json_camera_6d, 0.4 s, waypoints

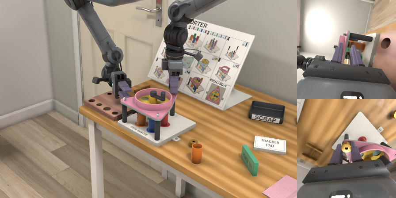R 93 -41 1567, -2 90 44, 8 44 -89, 28. L -82 -18 1578, 36 42 -83, -1 89 45, 26. Base. Camera 770, 2 -90 -44
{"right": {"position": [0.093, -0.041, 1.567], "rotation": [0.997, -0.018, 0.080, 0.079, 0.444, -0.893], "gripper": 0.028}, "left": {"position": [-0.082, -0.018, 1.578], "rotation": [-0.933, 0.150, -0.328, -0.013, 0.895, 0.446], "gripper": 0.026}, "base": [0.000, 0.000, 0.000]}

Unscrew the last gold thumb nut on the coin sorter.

{"right": {"position": [0.094, -0.041, 1.567], "rotation": [0.564, -0.355, 0.746, 0.826, 0.263, -0.499], "gripper": 0.000}, "left": {"position": [-0.081, -0.018, 1.578], "rotation": [-0.933, 0.150, -0.328, -0.013, 0.895, 0.446], "gripper": 0.026}, "base": [0.000, 0.000, 0.000]}
